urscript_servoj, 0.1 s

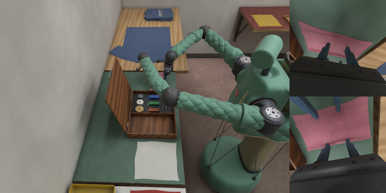R joints 91 73 -89 128 -99 85 -124, 630 -362 50, 20 -1 -98, 1 -100 1, 50. L joints 95 -9 -97 63 -63 91 -106, 727 -353 49, -34 -2 -94, 6 -100 0, 48. Torso joints 495. Base. Camera 690 1014 1189, 6 -71 -70, -100 -5 -3
servoj([1.5915, 1.2656, -1.5553, 2.2407, -1.7252, 1.4863, -2.1702]) # right
rq_move(139) # right
servoj([1.6629, -0.1646, -1.6918, 1.0947, -1.0958, 1.5799, -1.8431]) # left
rq_move(143) # left
set_torso([0.495])
set_base([0.000, 0.000, 0.0000])

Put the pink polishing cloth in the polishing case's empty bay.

servoj([1.5874, 1.2671, -1.5516, 2.2394, -1.7257, 1.4672, -2.2231]) # right
servoj([1.6645, -0.1644, -1.6925, 1.0976, -1.0997, 1.5744, -1.8420]) # left
set_base([0.000, 0.000, -0.0002])
